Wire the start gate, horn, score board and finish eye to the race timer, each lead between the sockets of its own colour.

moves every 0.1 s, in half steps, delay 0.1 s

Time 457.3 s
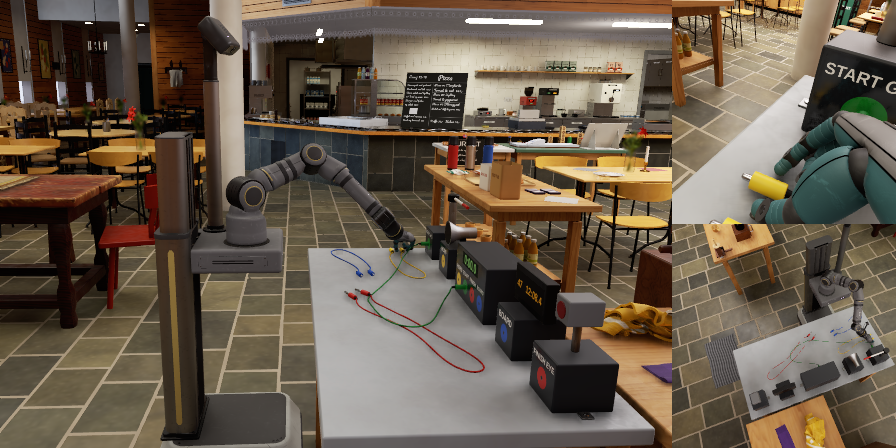C513 R565640762491582557599500516013t514521605i513558605m505536562e483557743

Rt499505500i500496500
Rt499504500i500496500
Rt499505500i500496500
Rt499505500i500496500
Rt499505499i500496500
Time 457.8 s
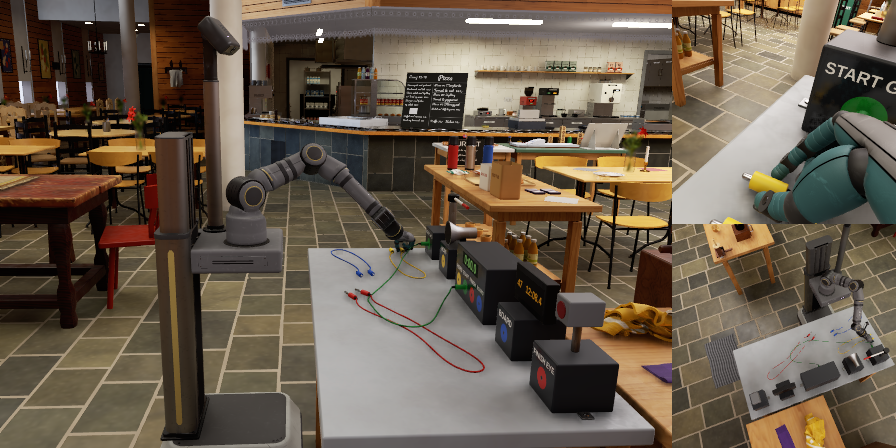C513 R565640762491582557599500516004t514527605i513552605m505536562e483557743

Rt499503499i500498500
Rt499508497i501493497m500500499
Rt500515494i502486494m500500497
Rt500514495i502487495
Rt500509498i501493498m500500497
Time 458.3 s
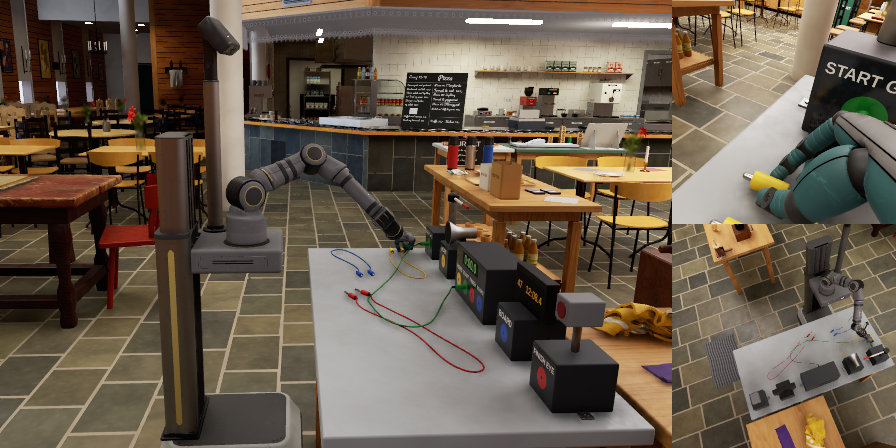C513 R565640762491582557599500516001t514529604i513550605m506536560e483557743

Rt500508498m500500497
Ri501492498
Rm500500497
hold
hold
Rm500500498
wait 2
R500496500m500501499
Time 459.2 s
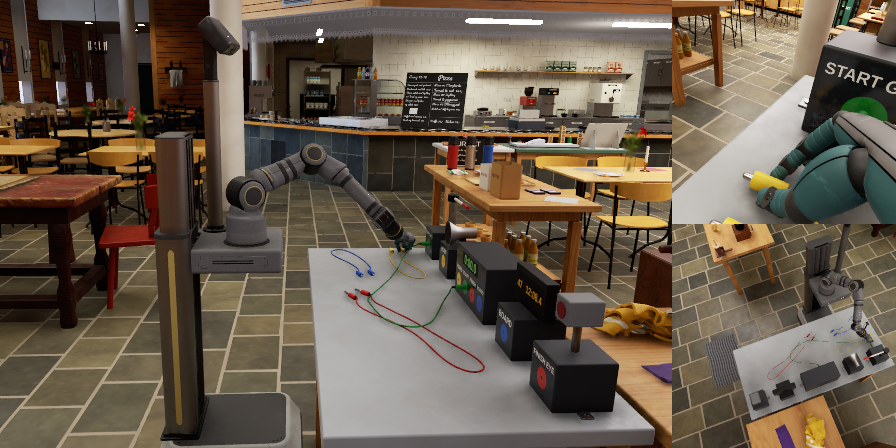C513 R565640762491582557599500516002t514529604i513551605m506537554e483557743

R500490500
R500478500e492492505
R502464496500502500500e488482503
R500446482500512500500e478466504
R502434462500526500500
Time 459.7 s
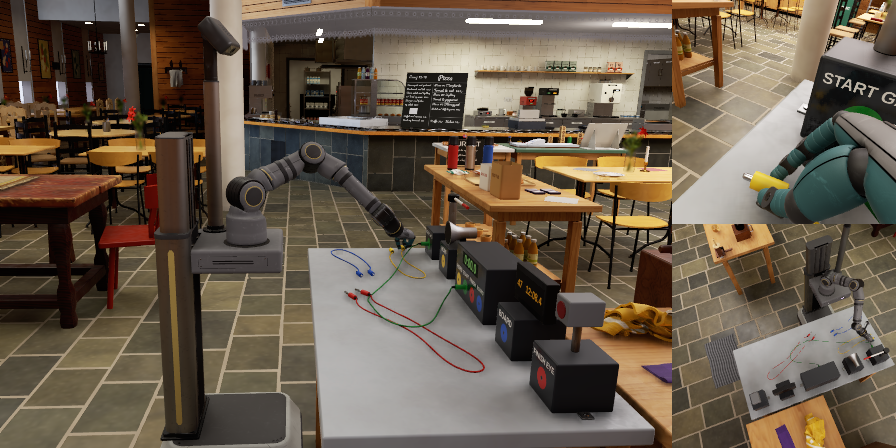C513 R565636761492582557599500514002t513529604i513551605m506538553e481554744

R502430434502550500500
R503432407502570500500
R504442389502584502500e448436499
R505452379500590502500t501510497i502489496e452448500
R504466375500594502500t501512496i502488495e460462504
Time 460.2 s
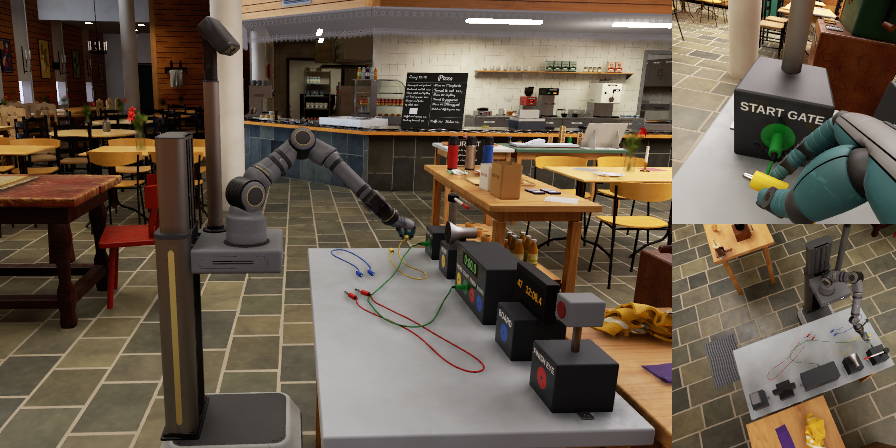C513 R567623744517581555596500470002t513529604i513551605m506538553e472542743

R504476375500594500500t502514495i503486494e470474503
R505490377500596500500t502516494i503485494e484486501
R507500377498596500500t502518493i503483493e499496494
R507512379498596502500t502519492i502482492m500500499e515506489
R509522379500594502500e531516483
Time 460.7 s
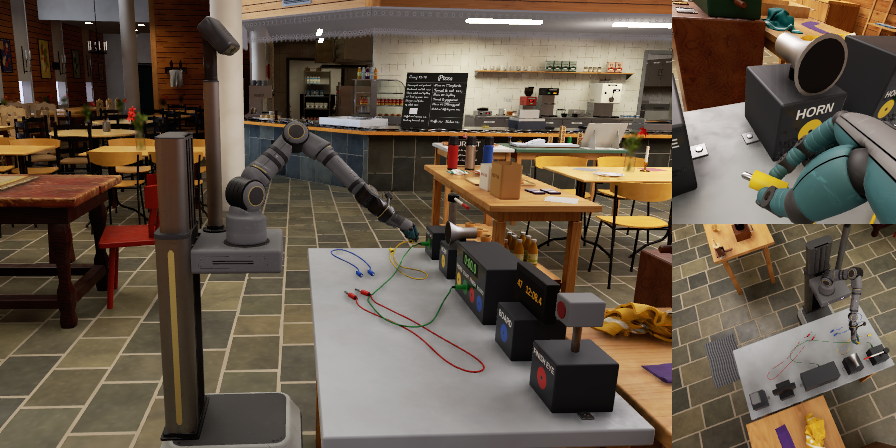C513 R569621720547581534559500419001t514530604i514550605m506538553e469539743

R511534386500590502500e546530480
R519540398500584500500e556544477
R533540423498564500500
R544536450498542500500t501512496i502488496
R546528476500522500500t500507498i501493498
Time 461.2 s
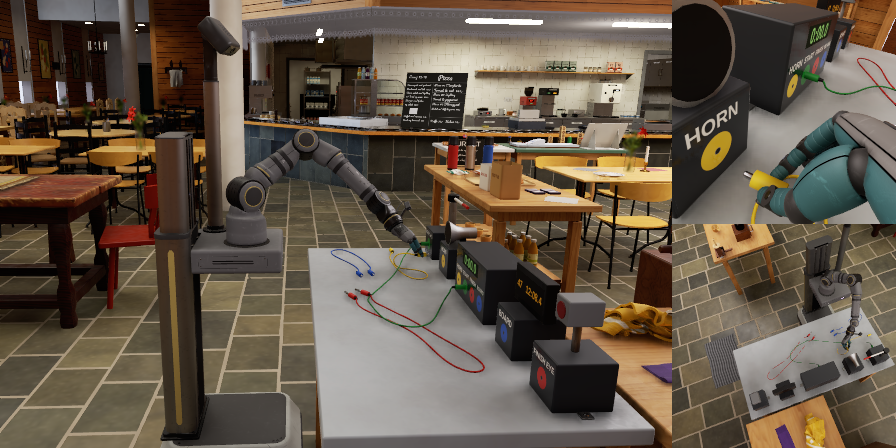C513 R574628701557582507512500401001t514530604i513550605m506538552e479546738

R539520490t500508497i501491497
R526510498t500507498i501492498
R514504499t500508498
Ri501492497
hold
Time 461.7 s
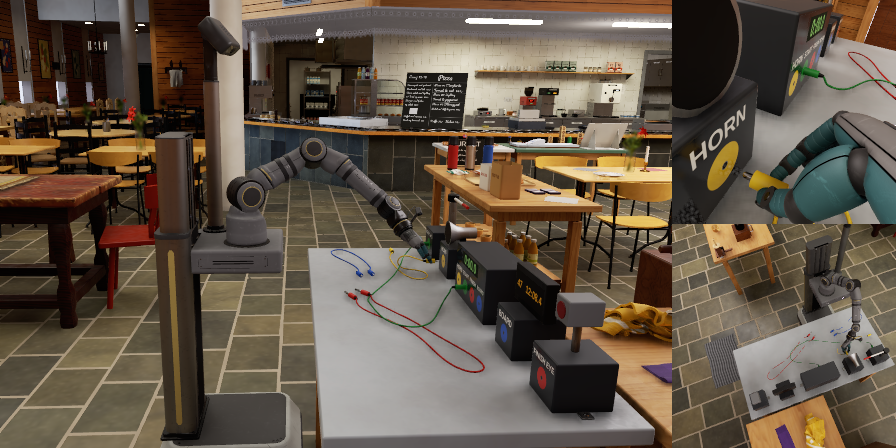C513 R579631700557582505508501400002t514529604i513551605m506538552e483551736

hold
hold
R504498500t500509497i501491497
R510498499500500502500t500510497
R516498499
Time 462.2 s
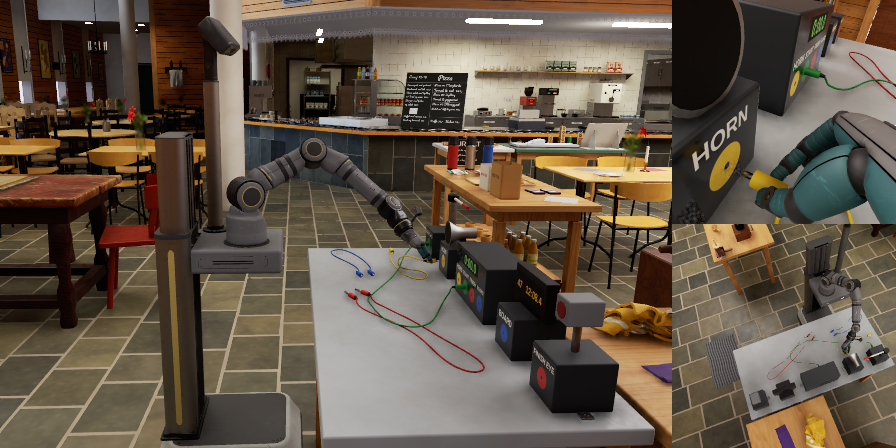C513 R580630700557582505508501400002t514529605i513551605m506538552e484551735

R520500498500500504500
R522498498498500504500
R522500500
R520500500500500502500
R518500502
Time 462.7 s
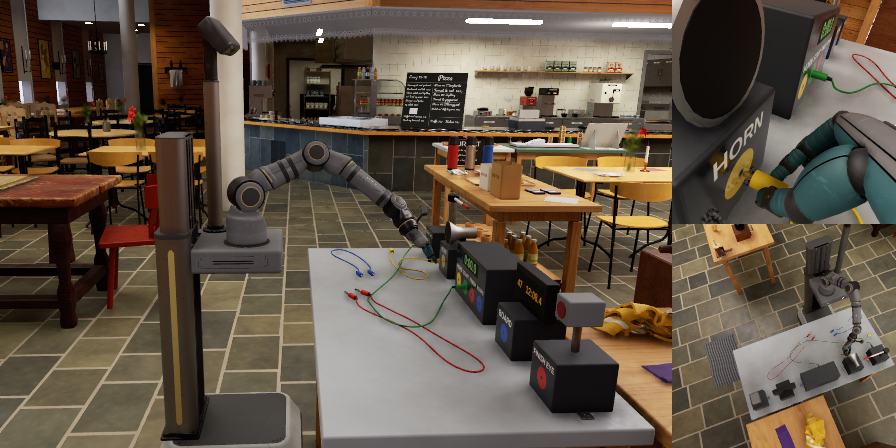C513 R584631700555583504508500400002t514529604i513551605m506538552e486554732

R514500501
R512500501t501511496i502489496
Rt502513495i502487495
Rt503516494i503484494
Rt504518493i503482493
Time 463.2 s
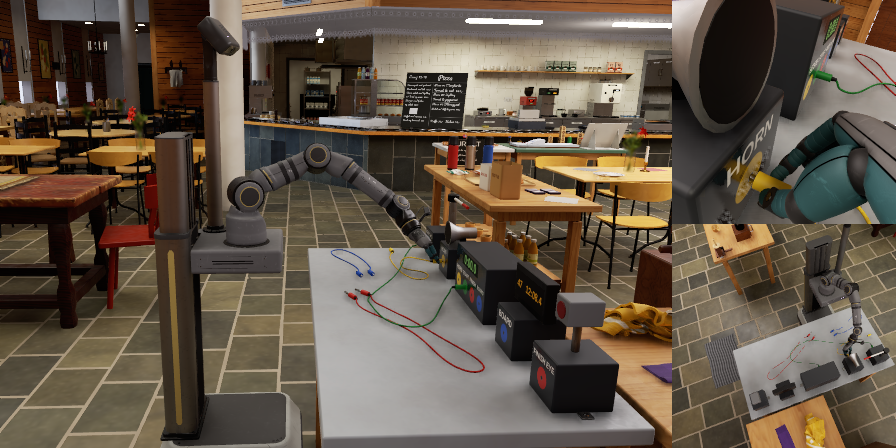C513 R585631700555583505507501400001t512530604i513550605m506538552e487555731

Rt505520492i504480491
Rt504522491i504478490
hold
Rt504522490
R508500501t505521491
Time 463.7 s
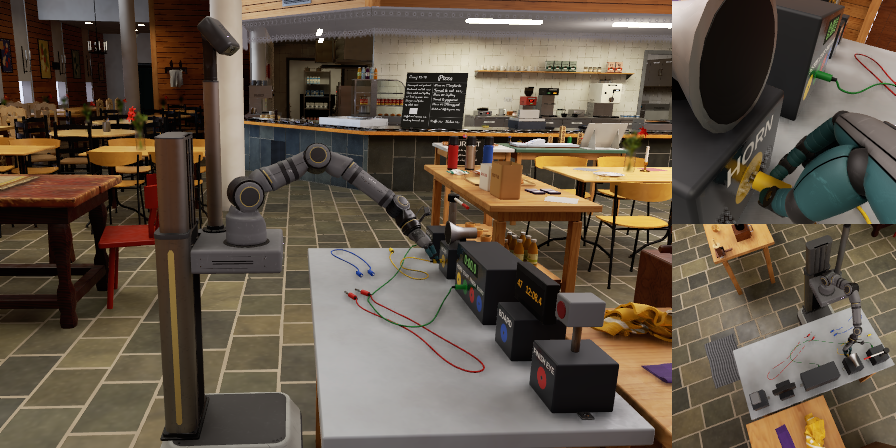C513 R585631700555583505507501400001t513530604i514550605m506538552e487555731

R510500503
R510500503
hold
hold
hold
R504500500t504516494i502483493
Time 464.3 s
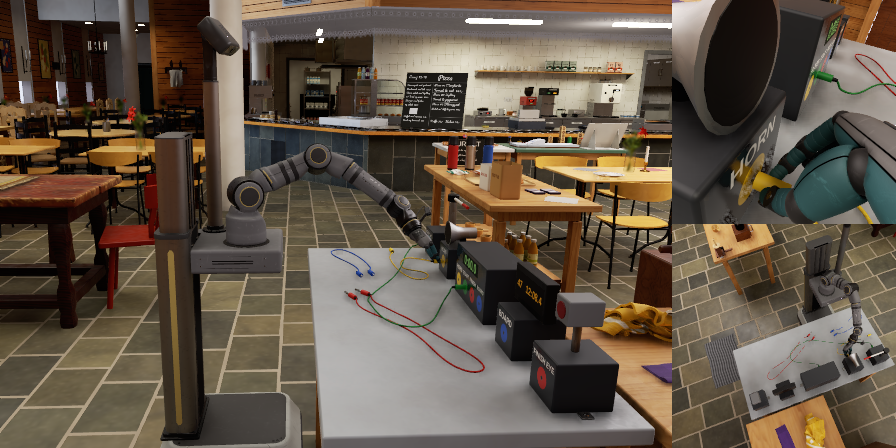C513 R586631700555583504507501400001t513531604i514550605m506538552e488555731

Rt501506498i500494498
R502500500t500499500i501500500
Rt500499500i501501500
Rt501499500i501502500
Rt500498500i500502500
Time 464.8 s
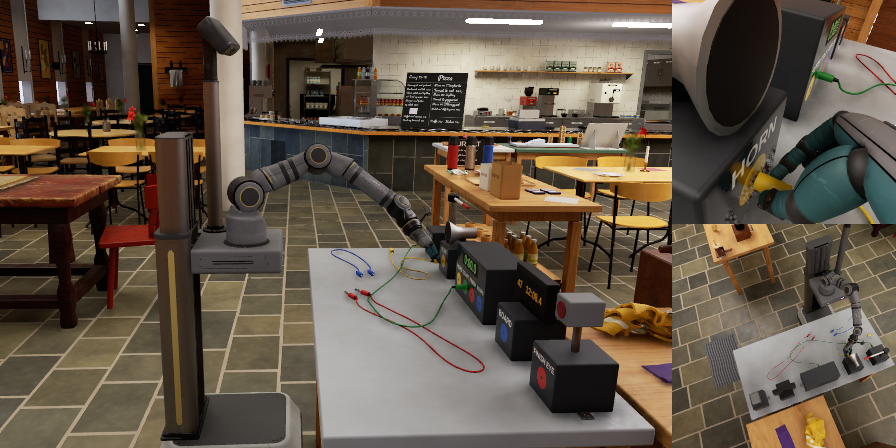C513 R586631700555583505508501400004t512528604i514553605m506538552e487555731

R500500498500500498500t500497500i500503500
R498498498499500494500t500498500i500502500
R490500497500500482500t501497500i500501500m500499503
R482502498501500468500i499500500m500499506
R474508496504502457500t500498500m500499507e464542606
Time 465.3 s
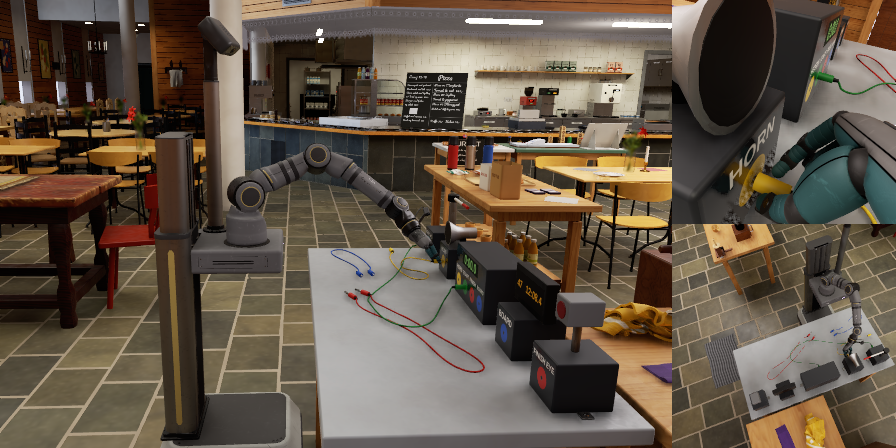C513 R585631700561579505508500400008t513525604i514555605m506537555e486555735

R470510497503502449500e454586631
R472508497505502445500t500499500e444628636
R476502498503500443500m499500502
R486494499502498456500
R494490501m500500502
